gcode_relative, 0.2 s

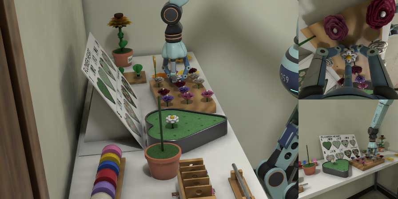R 431 -179 835, 0 0 -100, -50 87 1, 18, tips 0 -18 146, 14 8 145, -14 8 145. Base. Camera 1031 1393 1442, -28 -89 -37, -94 33 -8

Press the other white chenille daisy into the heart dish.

G91 G1 X0.0 Y0.0 Z0.0 A0.0 B0.0 C0.0 S28.0
M100 (thumb) 0.0 -0.9 0.2
M100 (index) 1.5 0.7 0.4
M100 (middle) -1.2 0.6 0.3
